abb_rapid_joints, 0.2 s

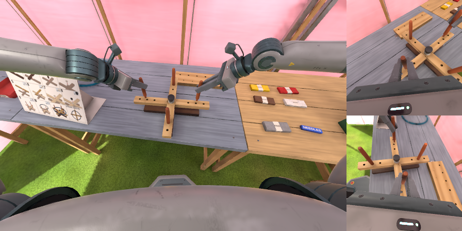R joints 104 59 -107 130 -92 41 6, 535 -140 187, 28 59 -76, 91 -42 0, 16. L joints 113 50 -119 135 -126 44 62, 570 124 185, 51 -43 -74, -65 -76 0, 17. Torso joints 666. Base. Camera 126 -3 579, 56 -2 -83, -4 -100 0
T_ROB_R: MoveAbsJ [103.9,59.5,-106.8,129.7,-92.2,41.1,6.3], vmax, fine, tool0;
T_ROB_R: g_MoveTo 16.3;
T_ROB_L: MoveAbsJ [113.1,49.6,-119.4,134.8,-126.3,44.3,62.4], vmax, fine, tool0;
T_ROB_L: g_MoveTo 16.7;
Set_torso [665.8];
Set_base [0.0,0.0,0.0];

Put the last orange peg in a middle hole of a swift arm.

T_ROB_R: MoveAbsJ [103.6,59.4,-107.0,131.2,-94.2,40.9,8.6], vmax, fine, tool0;
T_ROB_R: g_MoveTo 0.0;
T_ROB_L: MoveAbsJ [112.1,48.8,-118.6,135.7,-127.7,45.4,64.3], vmax, fine, tool0;
T_ROB_L: g_MoveTo 0.0;
